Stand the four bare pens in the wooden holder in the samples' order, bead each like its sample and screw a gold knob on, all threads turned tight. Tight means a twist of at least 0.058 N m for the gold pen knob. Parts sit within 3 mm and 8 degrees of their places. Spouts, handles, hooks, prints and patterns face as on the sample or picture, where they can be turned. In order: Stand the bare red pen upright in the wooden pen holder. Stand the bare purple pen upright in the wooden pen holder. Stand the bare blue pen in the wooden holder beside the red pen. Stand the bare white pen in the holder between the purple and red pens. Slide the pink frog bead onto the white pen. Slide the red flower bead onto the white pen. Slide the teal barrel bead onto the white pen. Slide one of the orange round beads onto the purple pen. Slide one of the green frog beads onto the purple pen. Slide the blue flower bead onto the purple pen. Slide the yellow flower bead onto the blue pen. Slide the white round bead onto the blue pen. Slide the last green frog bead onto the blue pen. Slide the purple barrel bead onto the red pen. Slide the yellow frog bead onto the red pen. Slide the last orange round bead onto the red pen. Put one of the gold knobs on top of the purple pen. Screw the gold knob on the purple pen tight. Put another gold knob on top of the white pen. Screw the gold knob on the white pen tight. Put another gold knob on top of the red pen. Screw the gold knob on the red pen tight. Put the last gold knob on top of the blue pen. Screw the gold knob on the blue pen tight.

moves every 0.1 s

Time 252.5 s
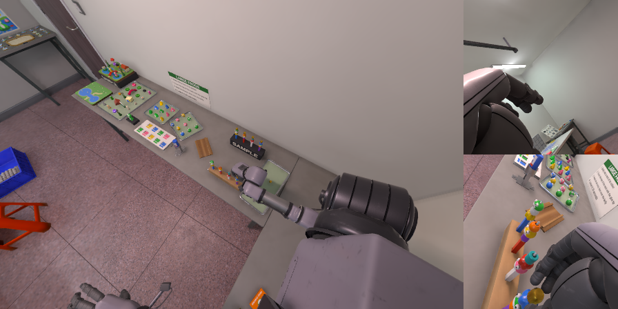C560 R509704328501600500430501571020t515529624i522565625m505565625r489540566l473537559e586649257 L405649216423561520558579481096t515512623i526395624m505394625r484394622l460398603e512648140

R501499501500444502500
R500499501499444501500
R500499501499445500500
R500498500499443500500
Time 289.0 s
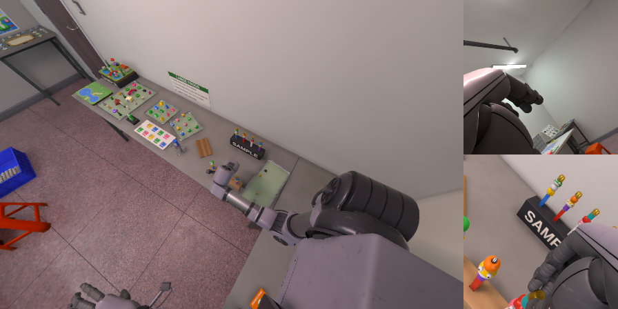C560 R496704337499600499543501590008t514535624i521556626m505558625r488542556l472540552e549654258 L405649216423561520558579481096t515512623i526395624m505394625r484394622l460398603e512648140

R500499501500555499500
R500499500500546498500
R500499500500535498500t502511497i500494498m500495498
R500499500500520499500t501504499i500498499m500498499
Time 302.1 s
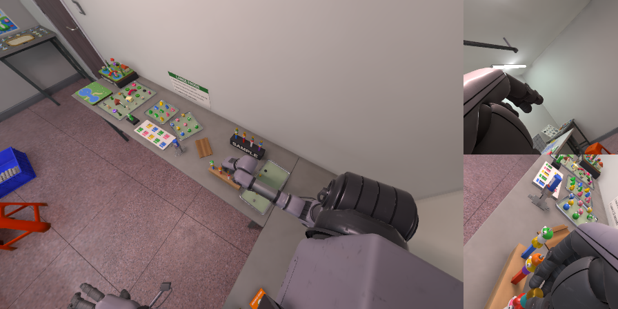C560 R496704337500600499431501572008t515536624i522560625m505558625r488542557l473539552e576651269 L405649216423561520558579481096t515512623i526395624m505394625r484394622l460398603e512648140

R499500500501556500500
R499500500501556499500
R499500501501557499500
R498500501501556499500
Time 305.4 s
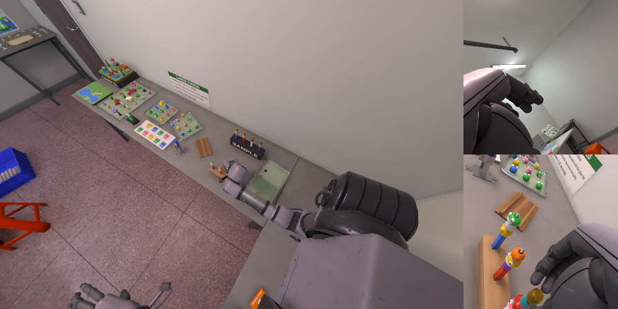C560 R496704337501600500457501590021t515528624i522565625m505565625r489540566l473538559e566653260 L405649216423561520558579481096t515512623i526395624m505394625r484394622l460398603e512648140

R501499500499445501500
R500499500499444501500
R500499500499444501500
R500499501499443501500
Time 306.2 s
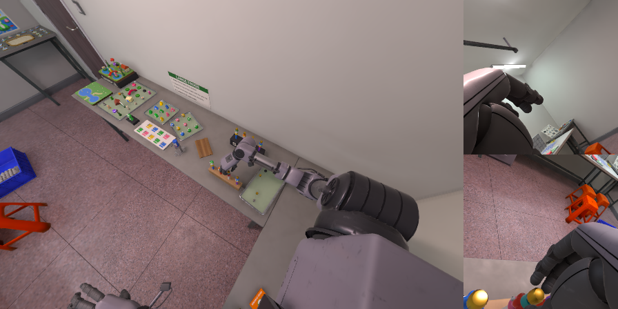C560 R496704337501600502411501455021t515528624i522565625m505565625r489540566l473538559e575643297 L405649216423561520558579481096t515512623i526395624m505394625r484394622l460398603e512648140

R499498501498445500500
R499499500498454500500
R499499500499464500500
R501499499499480499500
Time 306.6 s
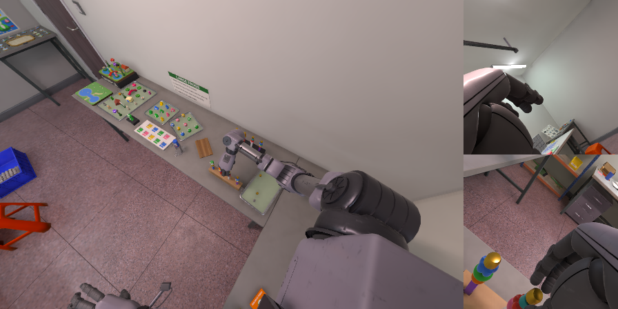C560 R496704337499600501457500410021t515528624i522565625m505565625r489540566l473538559e557643302 L405649216423561520558579481096t515512623i526395624m505394625r484394622l460398603e512648140

R500499499
R500500500500499499500
R500500500t500502500i500498500m500499500
Rt500505500i500495500m500495500
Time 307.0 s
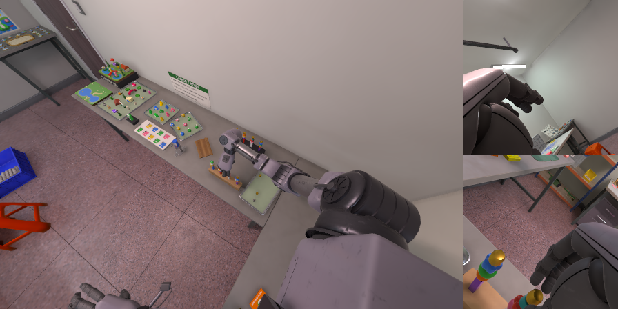C560 R496704337500600500463500407021t515529624i522565625m505564625r489540566l473538559e554643302 L405649216423561520558579481096t515512623i526395624m505394625r484394622l460398603e512648140

Rt500505500
Rt500505500i500495500m500495500
Rt500505500i500495500m500495500
Rt501500500i500495500m500495500
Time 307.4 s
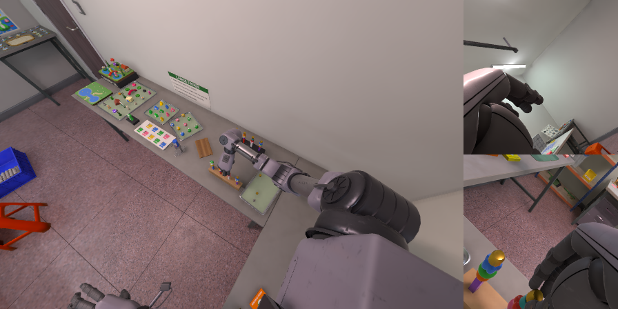C560 R496704337500600500463500407011t515533625i522559626m505559625r489540566l473538559e554643302 L405649216423561520558579481096t515512623i526395624m505394625r484394622l460398603e512648140

Rt501504498i500498499m500499499
Rt501510496i500497498m500498498r500500498l500500498
Rt501517494i500495497m500496497r500500497
Rt501515495m500494497l500500497
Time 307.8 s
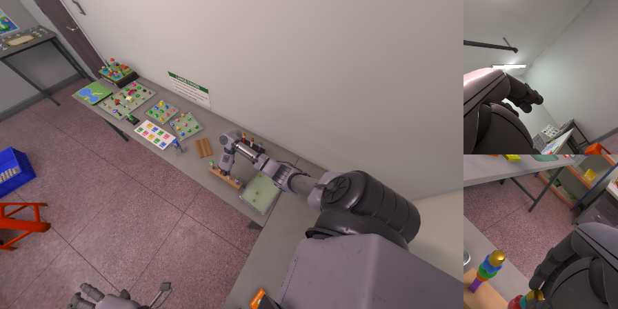C560 R496704337500600500463500407009t515535624i522559625m505558625r489540564l473538558e554643302 L405649216423561520558579481096t515512623i526395624m505394625r484394622l460398603e512648140

R500500500500503500500t501513496i499493498r500500497
R500500500500522500500r500500497l500500498
R501501500500543500500l500500498
R502501499500553500500r500500497l500500498
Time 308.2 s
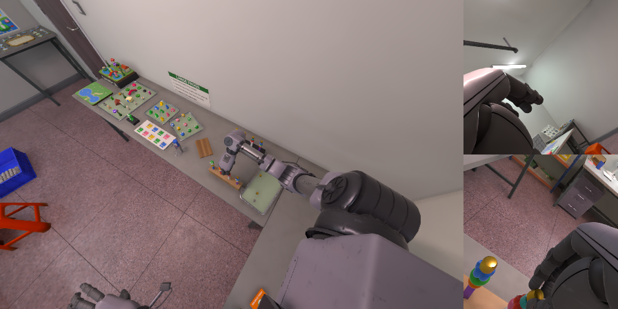C560 R496704337501600500437501422008t514535624i521559625m505558625r489540561l473538555e564643301 L405649216423561520558579481096t515512623i526395624m505394625r484394622l460398603e512648140

R501500499500555501500
R499500499500557501500t502513496r500501497l500501498
R500500499501557501500
R499500498501556501500
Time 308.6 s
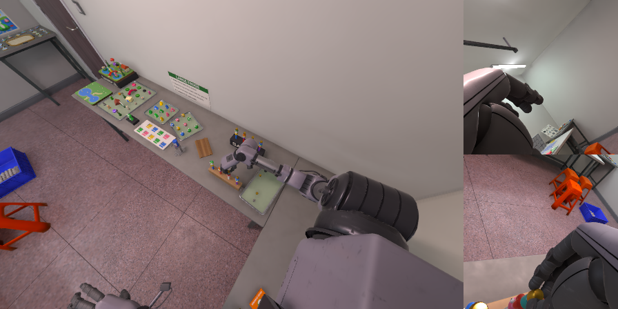C560 R496704337501600500401501490008t514535624i521559625m505558625r488541557l473539553e581644291 L405649216423561520558579481096t515512623i526395624m505394625r484394622l460398603e512648140

R499500498501557501500r500501499l500501498
R499500499501556500500
R499500500501556500500
R499500500501556500500
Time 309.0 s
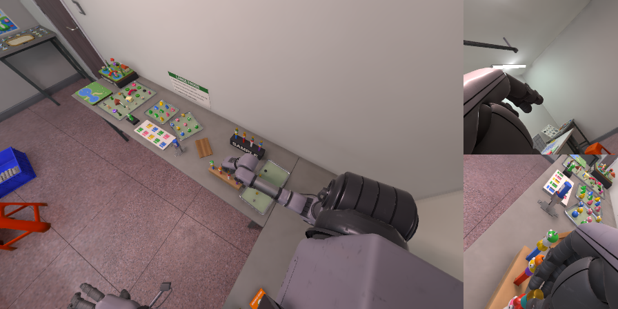C560 R496704337500600499424501565008t514535624i521559625m505558625r488542557l472539551e576651269 L405649216423561520558579481096t515512623i526395624m505394625r484394622l460398603e512648140

R499500500501556499500
R498500500501557499500
R498500500501557499500
R499500501501556499500
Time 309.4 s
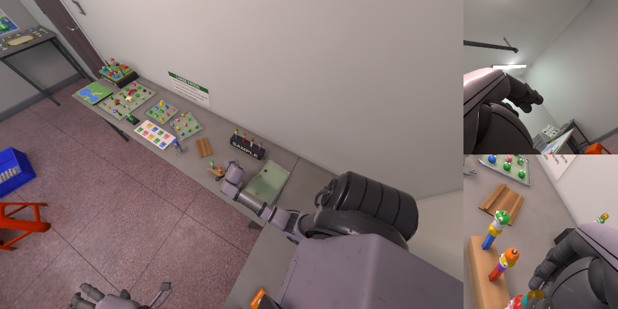C560 R496704337499600499493501600008t514535624i521559625m505558625r488542557l472539551e558654257 L405649216423561520558579481096t515512623i526395624m505394625r484394622l460398603e512648140

R499500501501557499500
R499500501501556499500
R500500501500554499500
R500500500500546499500
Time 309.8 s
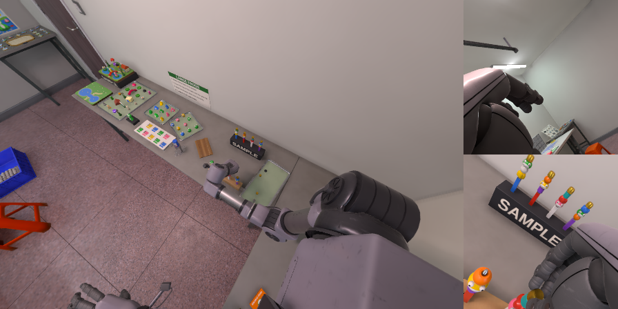C560 R496704337498600500567501574008t514535624i521559625m505558625r488542557l472539551e540653263 L405649216423561520558579481096t515512623i526395624m505394625r484394622l460398603e512648140

R500499500500535498500t502509497i500495498m500495498r500501499l500501500
R500500500499520498500t501503499i500498499m500498499r500500499
R500500500499507499500t500499500i500501500m500501500r500499500l500499500
R501500500r500499501l500499500
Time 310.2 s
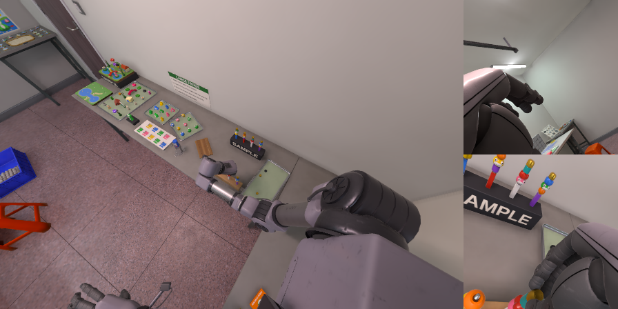C560 R496704337500600500587500549010t515534624i522559625m505559625r488542556l472540551e533650269 L405649216423561520558579481096t515512623i526395624m505394625r484394622l460398603e512648140

Ri500501500m500501500r500500501
Rt500499500i500501500m500501500
Rt500497500i500503500m500503500
Rt500496500i500504500m500504500
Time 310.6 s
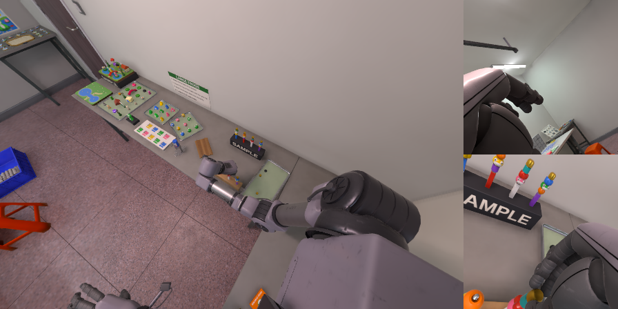C560 R496704337500600500587500549014t514532624i522561625m505561625r488542557l472539551e533650269 L405649216423561520558579481096t515512623i526395624m505394625r484394622l460398603e512648140

Rr500500501l500500501
Rm500502500r500499505l500499504
Rr500499505l500499506
Rm500501500r500499506l500498505
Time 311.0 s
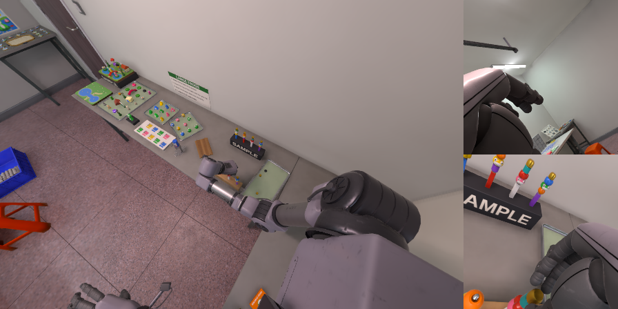C560 R496704337500600500587500549020t514530624i522565625m505564625r488541561l473538555e533650269 L405649216423561520558579481096t515512623i526395624m505394625r484394622l460398603e512648140

Rr500499505l500499504
Rl500500503
hold
R500500500500496500500
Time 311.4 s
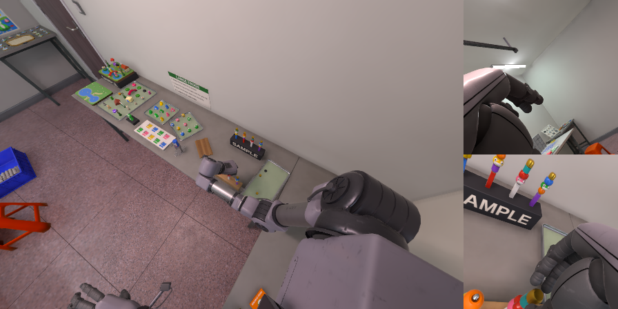C560 R496704337500600500587500549020t514530624i522565625m505565625r489540566l473538559e533650269 L405649216423561520558579481096t515512623i526395624m505394625r484394622l460398603e512648140

R500500500500478501500
R500500499500458501500
R501501498501447500500
R501500499501444500500
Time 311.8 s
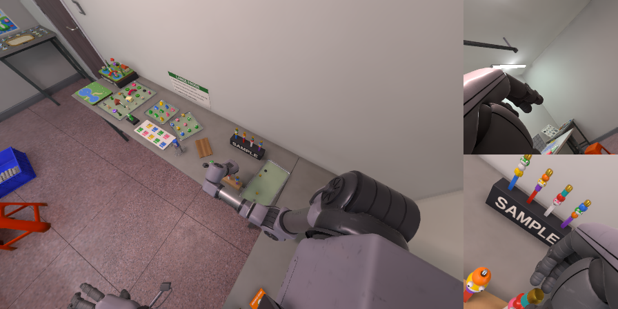C560 R496704337500600499554501584020t514530624i522565625m505565625r489540566l473538559e543653261 L405649216423561520558579481096t515512623i526395624m505394625r484394622l460398603e512648140

R501499500501444500500
R501499500501445501500
R501500500500444501500
R501499500500443501500
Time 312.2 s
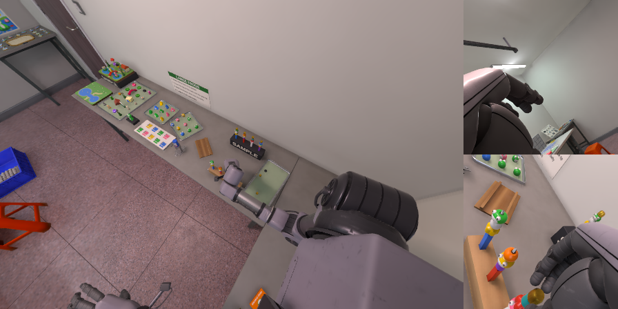C560 R496704337501600499477501597020t514530624i522565625m505565625r489540566l473538559e562654258 L405649216423561520558579481096t515512623i526395624m505394625r484394622l460398603e512648140

R501499501500444501500
R500499501500444501500
R500499501500444501500
R501499500499443501500
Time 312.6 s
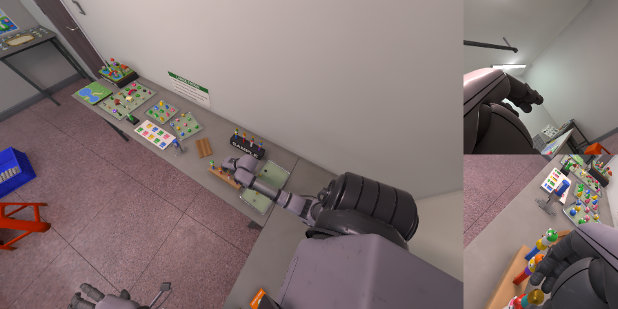C560 R496704337501600500413501550020t514530624i522565625m505565625r489540566l473538559e578650273 L405649216423561520558579481096t515512623i526395624m505394625r484394622l460398603e512648140

R501499500499445501500
R500499501499444501500
R500498501499443501500
R500498501499443501500
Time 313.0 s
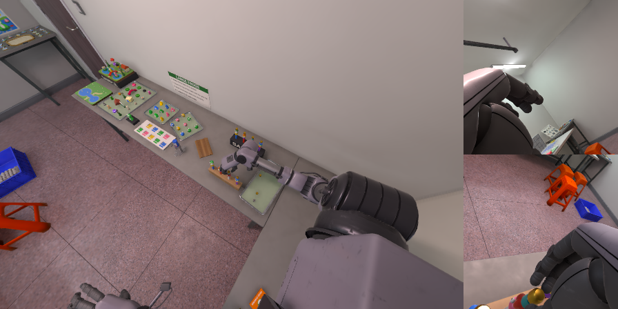C560 R497704337501600501403501474020t514530624i522565625m505565625r489540566l473538559e579644293 L405649216423561520558579481096t515512623i526395624m505394625r484394622l460398603e512648140

R499498501499443500500
R499499501499446500500
R499499500498453500500
R500499500499465499500
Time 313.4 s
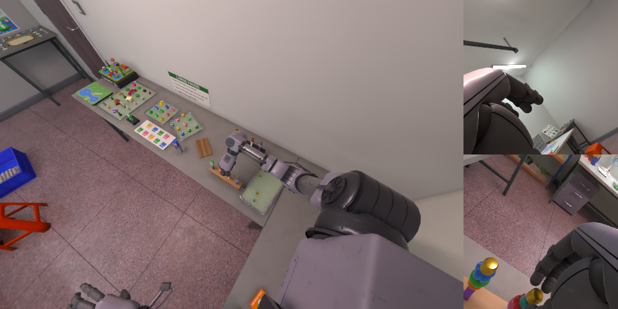C560 R496704337500600501447500415020t514530624i522565625m505565625r489540566l473538559e561643302 L405649216423561520558579481096t515512623i526395624m505394625r484394622l460398603e512648140

R500499500499480499500
hold
hold
Rt501501500i500498500m500499500
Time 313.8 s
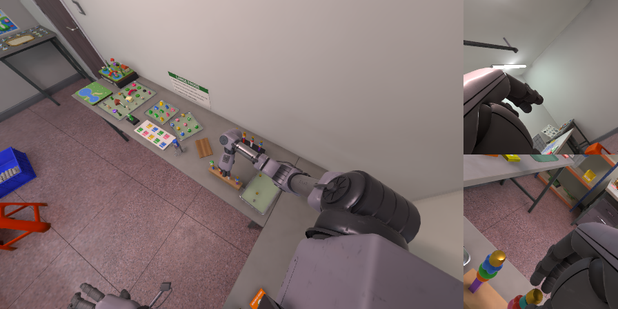C560 R496704337500600500463500407020t514530624i522565625m505565625r489540566l473538559e554643302 L405649216423561520558579481096t515512623i526395624m505394625r484394622l460398603e512648140

R500500500500500500500t501504500i500495500m500495500
hold
Ri500495500m500495500
Rt500503500i500495500m500495500
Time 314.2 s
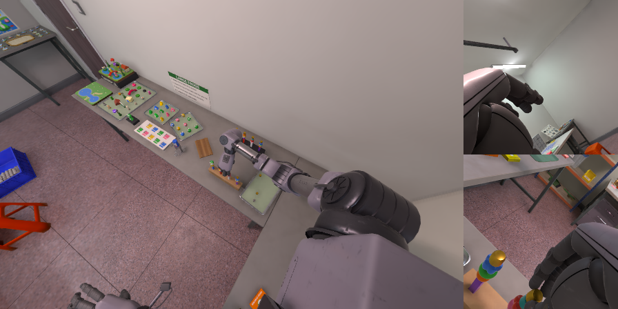C560 R496704337500600500463500407012t515533624i522560626m505559625r489540566l473538559e554643302 L405649216423561520558579481096t515512623i526395624m505394625r484394622l460398603e512648140

Rt500498500i500499500m500495500
Rm500495500
Rt500504499i500497499m500499499
Rt501511497i499494498m500499498r500500498l500500498
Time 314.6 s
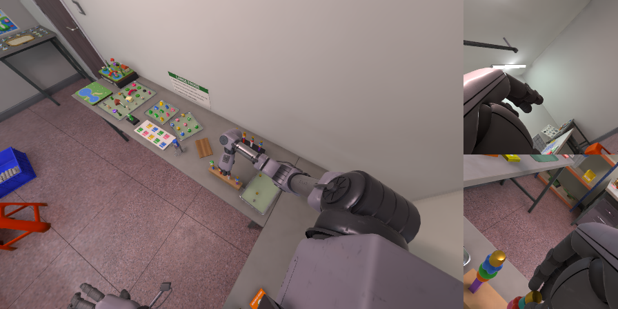C560 R496704337500600500463500407011t515532624i521558625m505556625r489540566l473538559e554643302 L405649216423561520558579481096t515512623i526395624m505394625r484394622l460398603e512648140

Rr500500497
R500500500500504500500m500497499l500500497
R500500500500522500500t501509498i499494498m500496499r500500497
R500500500500542500500r500500497l500500498
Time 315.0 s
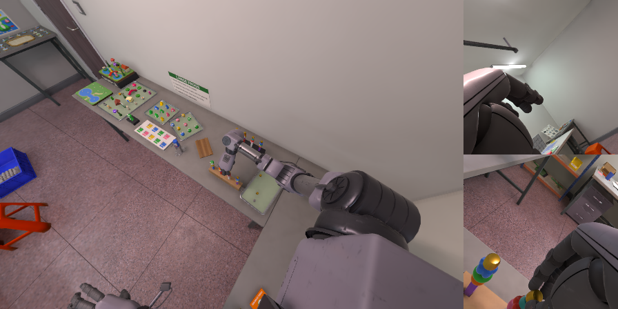C560 R496704337500600500445500416009t515533624i521558625m505557625r489540562l473538556e558643302 L405649216423561520558579481096t515512623i526395624m505394625r484394622l460398603e512648140

R501500499500554500500t501510497m500496498l500500498
R500500499500557500500t502511497i499493498m500495498r500500497l500500498
R500500499500557501500t502513496i499492497m500495497l500501498
R499500499501557501500m500494497r500501497l500501498
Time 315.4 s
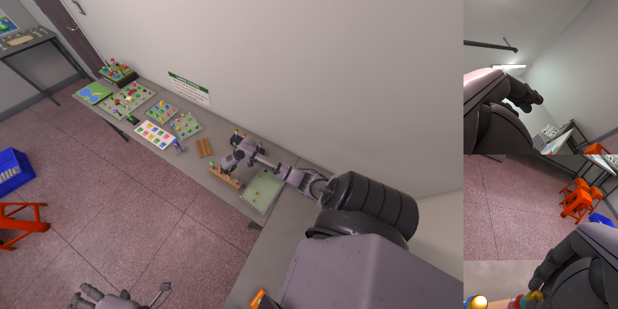C560 R497704337501600499402501481008t515534624i521557625m505557625r489540558l473538554e578644295 L405649216423561520558579481096t515512623i526395624m505394625r484394622l460398603e512648140

R499500498501557501500t502513496l500501498
R498500499501556501500m500495498l500501498
R499500500501557501500r500501499
R499500500501557500500
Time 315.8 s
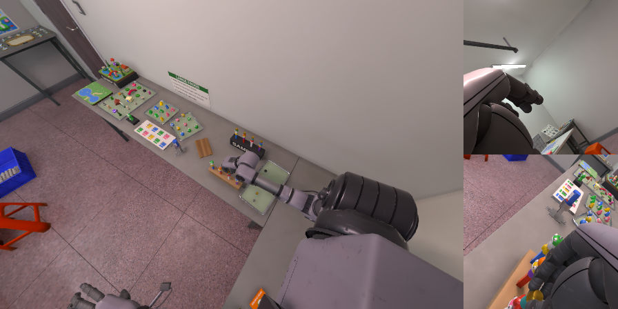C560 R496704337500600499418501557008t515534624i521557625m505557625r488542557l472540551e579649275 L405649216423561520558579481096t515512623i526395624m505394625r484394622l460398603e512648140

R499500499501556500500
R498500500501557499500
R499500500501556499500
R499500500501556499500
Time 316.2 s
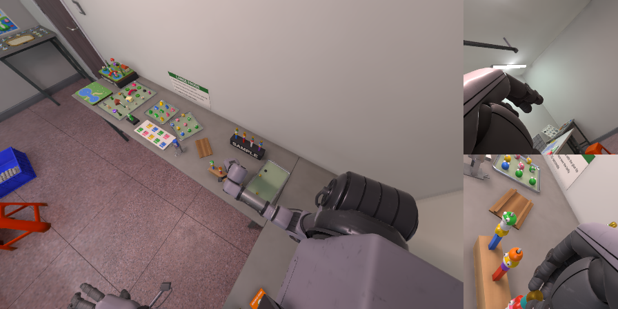C560 R496704337499600499483501599008t514534624i521557625m505557625r488542556l472540551e563654259 L405649216423561520558579481096t515512623i526395624m505394625r484394622l460398603e512648140

R499500500501557499500
R498500500501556499500
R499500501500556499500
R500500501500554499500t504513496r500501499l500501499
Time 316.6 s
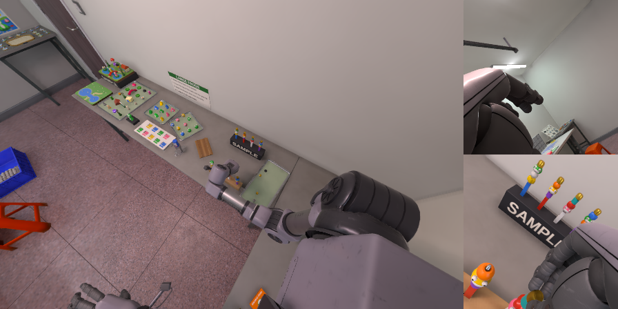C560 R496704337498600500560501580008t514534624i521557625m505557625r488542556l472540551e544653260 L405649216423561520558579481096t515512623i526395624m505394625r484394622l460398603e512648140

R500499500500546498500
R500499500500535498500t503510497i500495498m500496498
R500500500500519499500t501503499i500498499m500499499r500499501l500499501
Rt500499500i500501500m500501500
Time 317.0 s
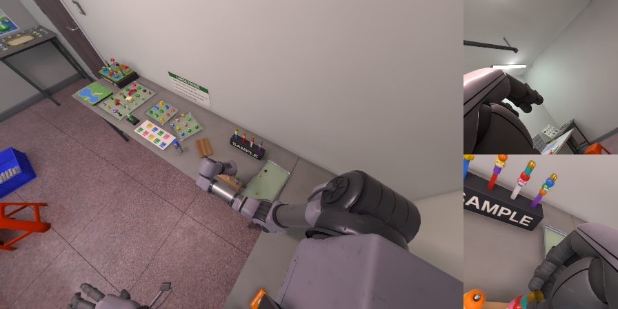C560 R496704337500600501587500549010t513533624i521558625m505558625r488542556l472540551e533651268 L405649216423561520558579481096t515512623i526395624m505394625r484394622l460398603e512648140

hold
R500500500499501500500t500499500i500501500
Ri500501500m500501500
R500500500500500500500t500497500i500503500m500503500
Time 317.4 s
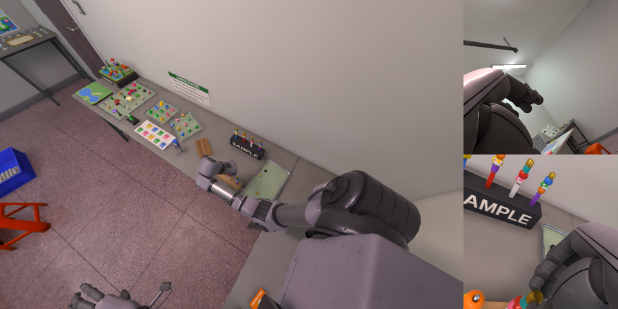C560 R496704337500600500588500548013t513531624i522559625m505559625r488542556l472539552e533650269 L405649216423561520558579481096t515512623i526395624m505394625r484394622l460398603e512648140

Rt500496500i500504500m500504500
Rt501497500i500504500m500504500r500500501l500500501
Rt501499500i500503500m500504500r500499505l500499504
Ri500502500r500498506l500498505
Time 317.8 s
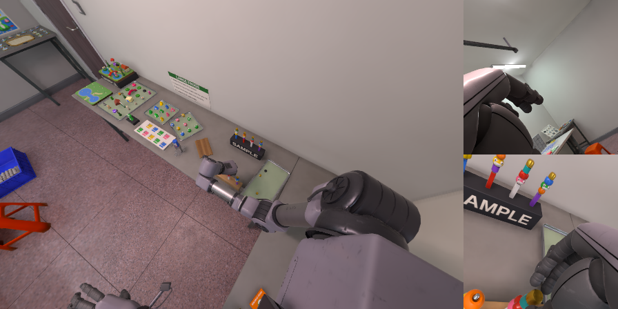C560 R496704337500600500587500549021t514528624i522564625m505564625r488541559l473539554e533651269 L405649216423561520558579481096t515512623i526395624m505394625r484394622l460398603e512648140

Rt501501500r500498506l500499505
Rr500499505l500499504
Rr500500503
hold
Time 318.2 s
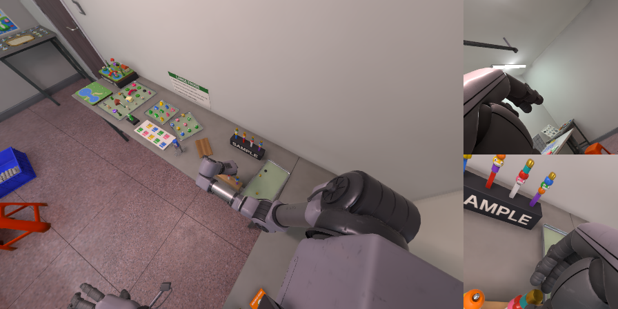C560 R496704337500600500587500549021t515529624i522564625m505565625r489540565l473537559e533651269 L405649216423561520558579481096t515512623i526395624m505394625r484394622l460398603e512648140

R500500500500497500500l500500501
R499500500500479500500r500500501
R500500500500460500500
R501501498500450499500
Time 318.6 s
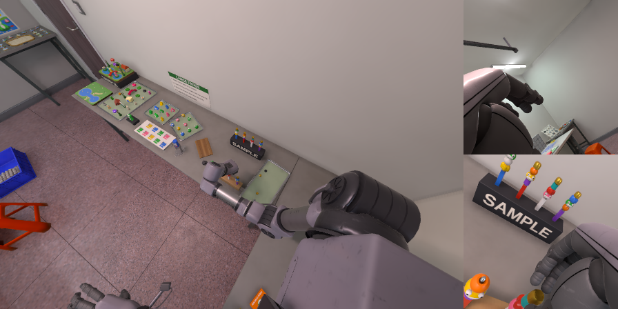C560 R496704337500600499564500577021t515529624i522564625m505565625r489540566l473537560e538652264 L405649216423561520558579481096t515512623i526395624m505394625r484394622l460398603e512648140

R501501499500448500500
R500500500500447500500
R500499501501448501500
R500500500501447501500
